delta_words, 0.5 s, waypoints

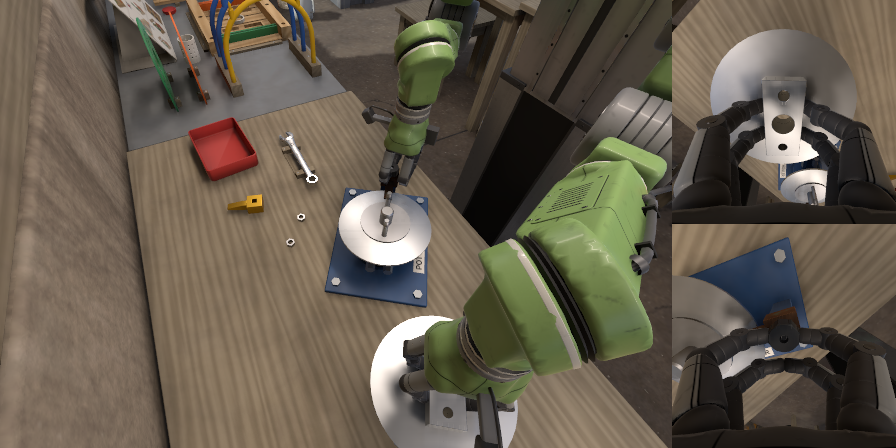R 131 505 501, 0 100 0, 43 0 90, 22, tips 19 -19 131, 18 20 131, -18 6 130, -18 -6 130. L 131 441 88, 0 100 1, -99 0 17, 35, tips 18 24 146, 18 -26 146, -18 -26 146, -18 25 146. Base. Camera 1416, 0 80 60, 100 0 0

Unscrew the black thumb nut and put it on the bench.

R left 3 up 1 away 21 ccw 67 close 15t500509496i501487494m500488493r500511493 L up 2 close 15t500462479i500552466m500552466r500449467 B500500500
